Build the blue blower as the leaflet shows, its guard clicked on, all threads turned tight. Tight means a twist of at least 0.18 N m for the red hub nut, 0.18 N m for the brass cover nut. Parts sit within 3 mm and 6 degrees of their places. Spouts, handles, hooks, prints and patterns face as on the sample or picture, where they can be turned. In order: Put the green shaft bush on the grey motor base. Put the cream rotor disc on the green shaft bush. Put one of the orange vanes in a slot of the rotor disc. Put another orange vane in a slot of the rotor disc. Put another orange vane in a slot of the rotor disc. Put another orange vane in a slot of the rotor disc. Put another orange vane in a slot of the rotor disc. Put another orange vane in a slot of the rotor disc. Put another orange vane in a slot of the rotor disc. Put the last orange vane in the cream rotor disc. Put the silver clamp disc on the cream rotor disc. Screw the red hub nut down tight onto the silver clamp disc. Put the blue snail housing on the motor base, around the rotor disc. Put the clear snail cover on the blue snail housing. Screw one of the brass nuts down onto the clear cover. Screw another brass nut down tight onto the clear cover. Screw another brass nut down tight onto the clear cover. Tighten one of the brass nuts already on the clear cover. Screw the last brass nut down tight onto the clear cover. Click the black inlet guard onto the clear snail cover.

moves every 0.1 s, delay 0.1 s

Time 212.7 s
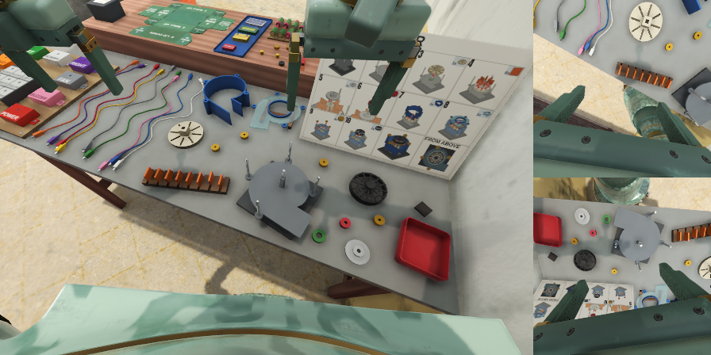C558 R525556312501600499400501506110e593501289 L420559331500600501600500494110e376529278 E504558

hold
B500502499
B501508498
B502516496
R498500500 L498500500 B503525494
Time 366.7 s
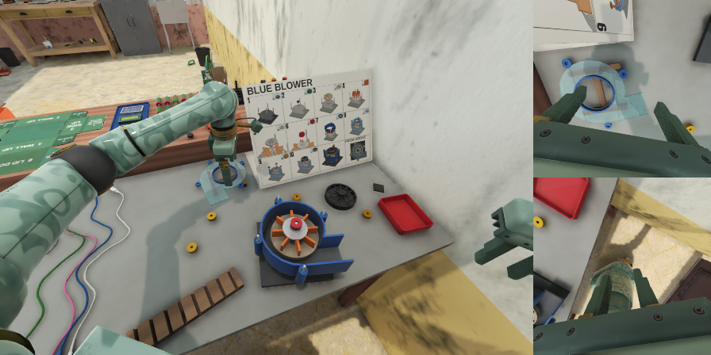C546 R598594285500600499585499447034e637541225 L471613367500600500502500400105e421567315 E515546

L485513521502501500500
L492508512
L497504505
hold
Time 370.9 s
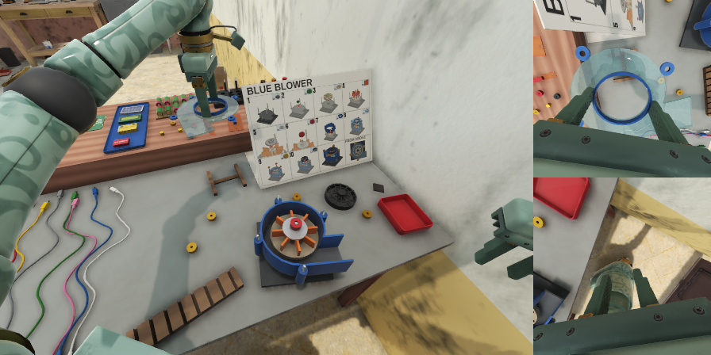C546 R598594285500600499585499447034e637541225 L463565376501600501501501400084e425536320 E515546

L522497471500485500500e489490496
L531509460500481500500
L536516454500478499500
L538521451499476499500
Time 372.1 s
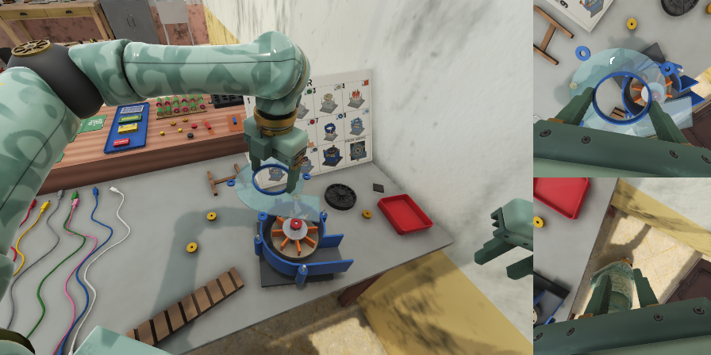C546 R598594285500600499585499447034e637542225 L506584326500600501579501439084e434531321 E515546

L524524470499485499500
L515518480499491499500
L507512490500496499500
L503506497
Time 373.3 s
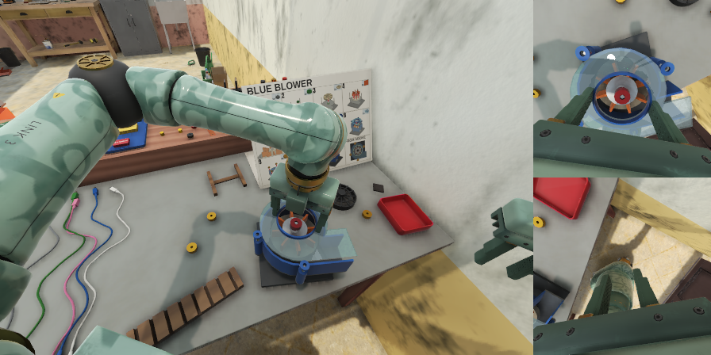C546 R598594285500600499585499447034e637542225 L517599312501600501591500460084e446535322 E515546

L500502499
L500502500
L499503500
hold
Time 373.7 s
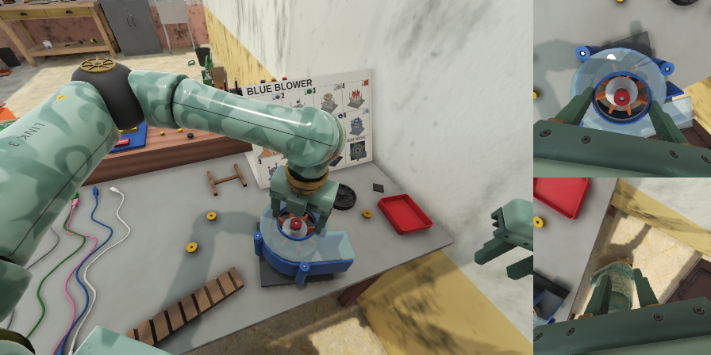C546 R598594285500600499585499447034e637542225 L517600312501600501591500460084e446536322 E515546

hold
hold
L500503499
L500506500
L500507500
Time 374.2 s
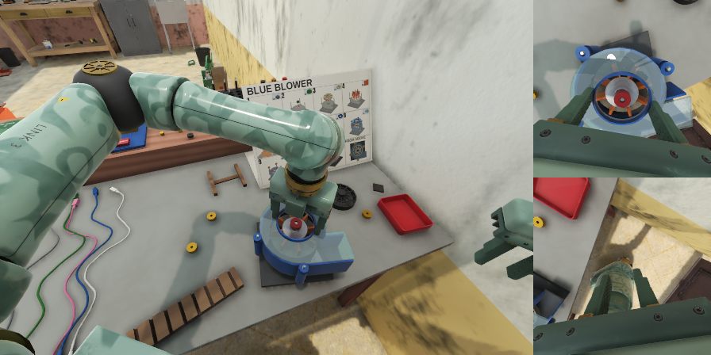C546 R598594285500600499585499447034e637542225 L517601312501600501591500460084e446537322 E515546

L500506500e500508501
L500504499
hold
hold
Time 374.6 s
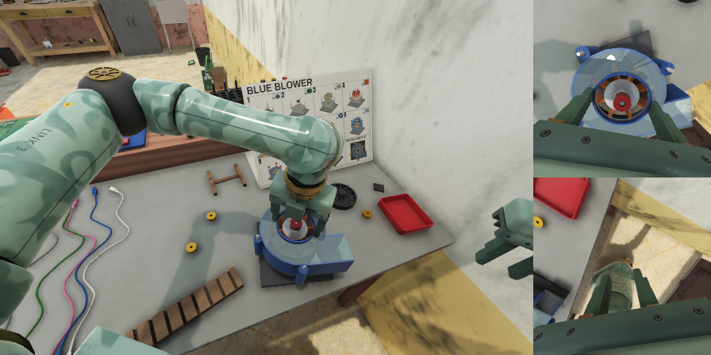C546 R598593285500600499585499447034e637541225 L517603312501600501591500460084e446539322 E515546

hold
L499500500500500500514
hold
hold
L500500499
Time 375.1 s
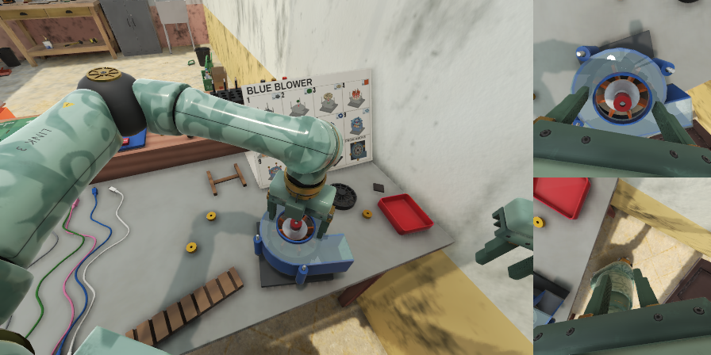C546 R598593285500600499585499447034e637541225 L517603312501600501591500460098e446539322 E515546

L500494499
L500483499
L494476500500503500500
L482476500500507500500
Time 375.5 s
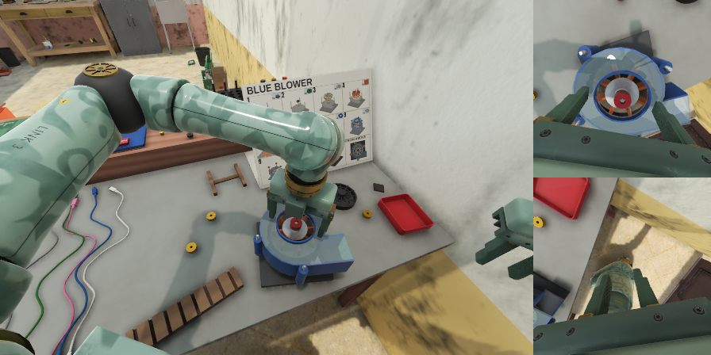C546 R598593285500600499585499447034e637541224 L517600312501600501591500460098e446536322 E515546

L465482500500512501460
L447490500500518501460
L437499500500522500460e436511490
L435509499499523500481e432521484
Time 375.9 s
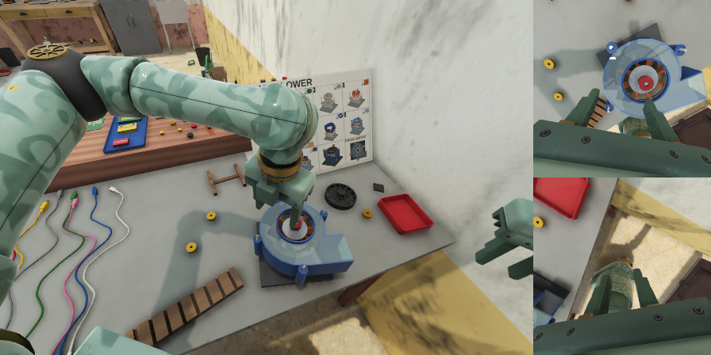C546 R598593285500600499585500447034e637541225 L502592312500600502583500444058e430532321 E515546

L436518499500522501500e435525478
L439527499500521501500
L444535500500520501500
L449541500500518501500
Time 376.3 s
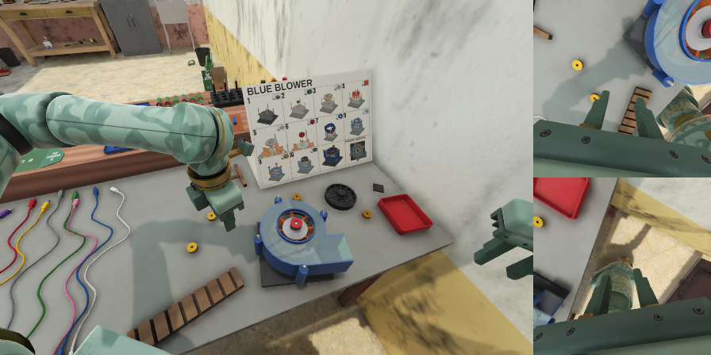C546 R598594285500600499585500447034e637542225 L475600312501600502560500420039e402543311 E515546

L456543499500516501500
L466541499500512501500
L476533499500508501500
L486521500500505501500
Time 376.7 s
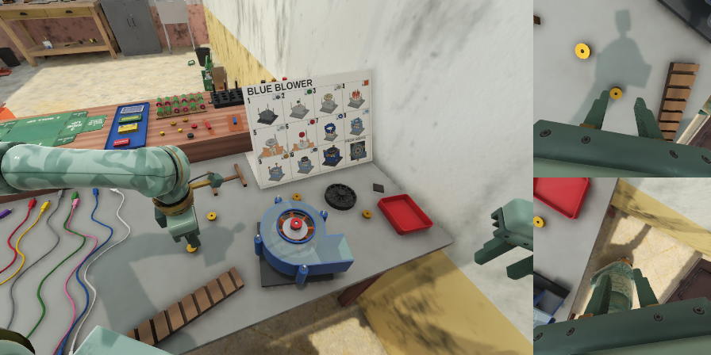C546 R598594286500600499585500447034e637542225 L456618312500600501539501408039e386553297 E515546

L493511500
hold
hold
hold
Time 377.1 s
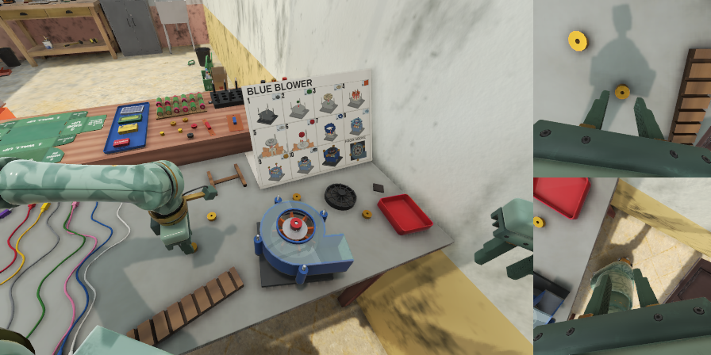C546 R598594286500600499585499447034e637542225 L451625312499600501535501406039e383555294 E515546

hold
L500502500500498500500
L500505500500496500500
L500506500500496500500
L500505500500496499500
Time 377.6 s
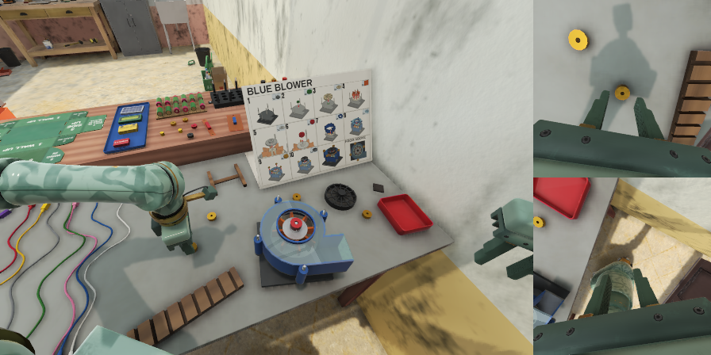C546 R598594286500600499585499447034e637542225 L452626312499600501538501407039e384555294 E515546

L500505500500495499500
L500506500501495500500
L500511499
L500514499
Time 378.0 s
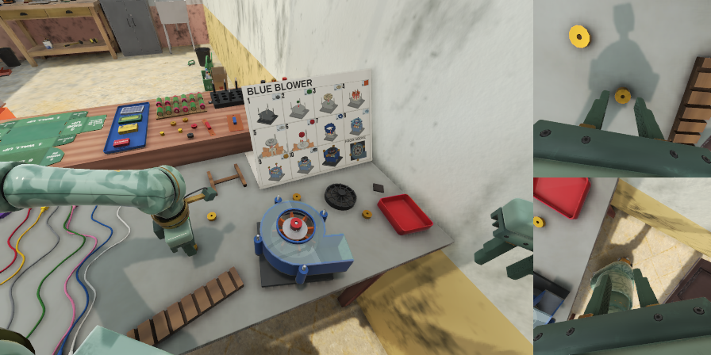C546 R598594286500600499585499447034e637542225 L452628312500600501544501410039e384557294 E515546

L500511500
L500507500
hold
hold
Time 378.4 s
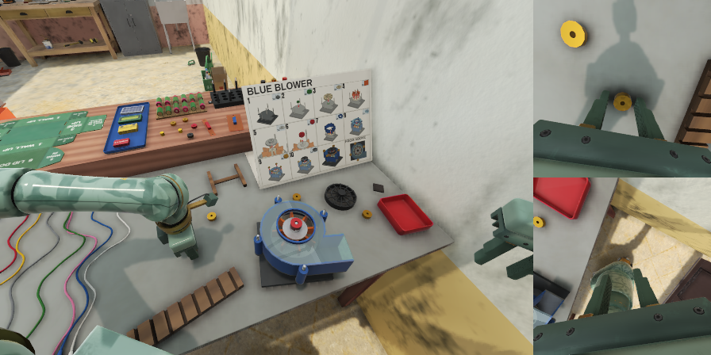C546 R598594285500600499585499447034e637542225 L452633312500600502544502410039e384559294 E515546

L500500499500500500460
hold
hold
L500499500
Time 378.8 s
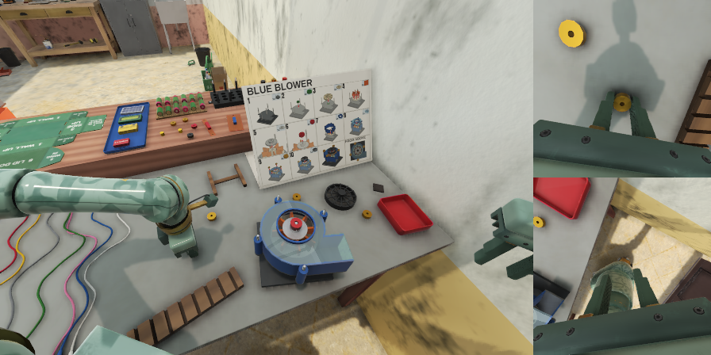C546 R598594286500600499585499447034e637542225 L452634312500600502544502410024e384559294 E515546

hold
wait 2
L501488499
L505475498500501500500
L518465493500503500500
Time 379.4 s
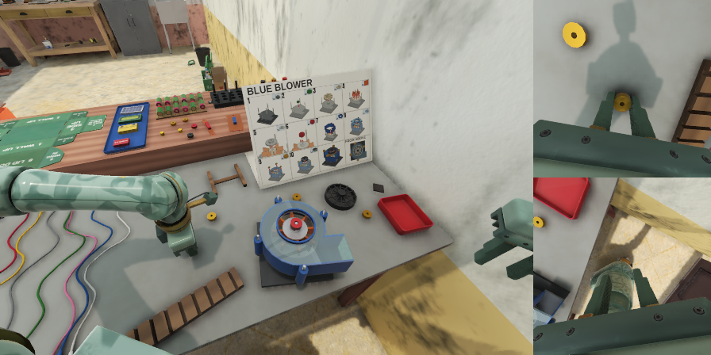C546 R598594285500600499585499447034e637542225 L452630312500600502544502410024e384558294 E515546

L531459489500504500500
L540459486499506500500
L546461483499507500500
L549464482500507500500
